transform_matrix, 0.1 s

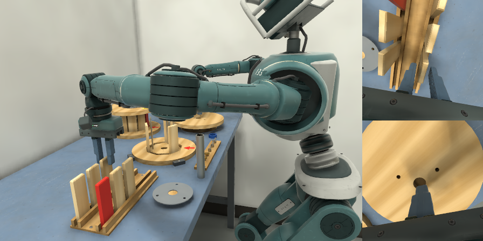R 433 -382 80, 0 0 -100, -47 -88 0, 0. L 516 323 121, 0 0 -100, 100 0 0, 25. Base. Camera 81 904 424, 32 -91 -28, -95 -32 -5
right matrix: 0.883 -0.469 -0.001 0.433 -0.469 -0.883 -0.003 -0.382 0.000 0.004 -1.000 0.080; gripper: 0.000
left matrix: 0.001 1.000 -0.001 0.516 1.000 -0.001 -0.003 0.323 -0.003 -0.001 -1.000 0.121; gripper: 0.025
base: 0.000 0.000 0.000

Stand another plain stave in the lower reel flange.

right matrix: 0.883 -0.469 -0.001 0.433 -0.469 -0.883 -0.003 -0.382 0.000 0.003 -1.000 0.080
left matrix: 0.002 1.000 -0.002 0.516 1.000 -0.002 -0.003 0.323 -0.003 -0.002 -1.000 0.121; gripper: 0.000
